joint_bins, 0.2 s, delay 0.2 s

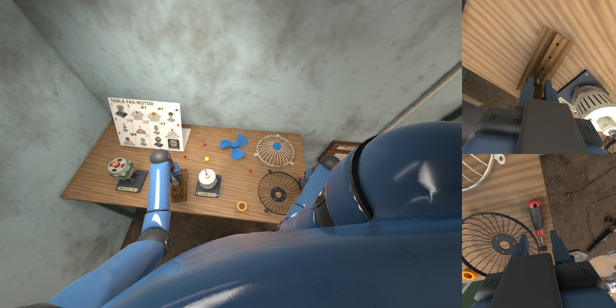R joints 59 -2 104 2 -99 -27, 268 -511 890, 4 -2 -100, -52 -86 -1, 46. L joints -12 16 80 0 -96 15, 528 122 887, 0 0 -100, 5 -100 0, 22. Torso joints 785. Base. Camera 95 -25 1697, 50 -19 -84, -35 -94 0

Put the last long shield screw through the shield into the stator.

128 128 128 128 128 128 124 128 128 127 128 130 128 61 128 128 128 128
